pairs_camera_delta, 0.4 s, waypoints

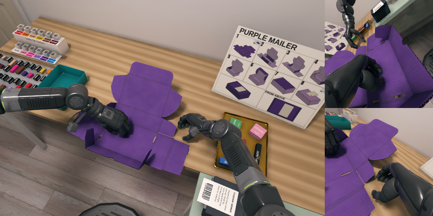R 83 96 824, -41 55 73, -22 -84 50, 39, tips 15 20 124, 21 73 125, 4 74 125, -12 74 121, -28 76 109. L -184 100 822, 0 56 83, -98 -16 11, 12, tips 16 -37 122, 21 -63 124, 4 -65 124, -12 -68 122, -28 -70 109. Base. Camera 754, 2 -56 -83

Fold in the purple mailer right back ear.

R: position x=-41 y=-2 z=-18 rotation rx=+3.3 ry=+0.2 rz=+4.7 grip=+1 thumb thumb_x=+0 thumb_y=+0 thumb_z=+0 index index_x=+0 index_y=-1 index_z=+0 middle middle_x=+0 middle_y=-1 middle_z=+0 ring ring_x=+0 ring_y=+0 ring_z=+0 little little_x=+0 little_y=-1 little_z=+0 | L: position x=-6 y=+9 z=+11 rotation rx=+0.1 ry=-1.0 rz=+0.3 grip=+13 thumb thumb_x=-1 thumb_y=+10 thumb_z=+2 index index_x=+0 index_y=-3 index_z=+1 middle middle_x=+0 middle_y=-1 middle_z=+1 ring ring_x=+0 ring_y=-1 ring_z=+0 little little_x=+0 little_y=+0 little_z=+0 | base forward=+1 left=-1 turn_left=+0.1
